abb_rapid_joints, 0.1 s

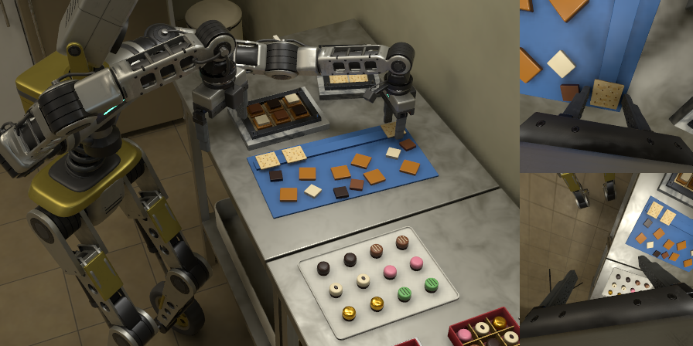R joints 136 4 -105 70 136 -97 63, 403 22 315, 0 0 -100, 0 100 0, 110. L joints 68 41 -27 35 41 -101 33, 533 523 26, 0 0 -100, -80 60 0, 58. Torso joints 399. Base. Camera 1203 -876 1329, -45 57 -69, 81 59 -4
T_ROB_R: MoveAbsJ [135.9,4.1,-104.6,70.1,136.2,-97.2,62.9], vmax, fine, tool0;
T_ROB_R: g_MoveTo 110.0;
T_ROB_L: MoveAbsJ [68.5,41.4,-27.1,35.4,40.8,-101.2,33.0], vmax, fine, tool0;
T_ROB_L: g_MoveTo 57.9;
Set_torso [398.7];
Set_base [0.0,0.0,0.0];

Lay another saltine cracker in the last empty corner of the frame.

T_ROB_L: MoveAbsJ [68.1,41.6,-26.9,36.0,41.0,-101.2,33.2], vmax, fine, tool0;
